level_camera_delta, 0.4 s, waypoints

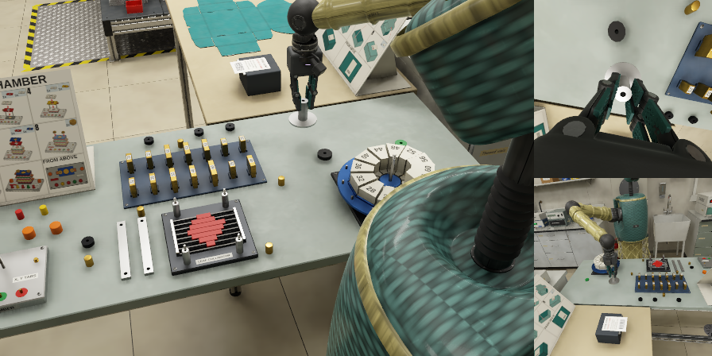R 85 764 1235, 1 100 1, -98 1 -19, 21. Base. Camera 899, -1 64 77, 100 1 0

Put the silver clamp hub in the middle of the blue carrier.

R567435424499476500489 B500500500
